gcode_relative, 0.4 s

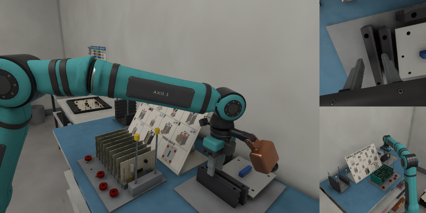R 621 -541 90, 0 0 -100, 99 -17 0, 36. Base. Camera 120 -718 463, 72 61 -32, 66 -75 4

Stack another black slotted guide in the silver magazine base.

G91 G1 X-1.4 Y-0.9 Z-0.7 A-0.3 B-3.1 C-0.5 S27.5
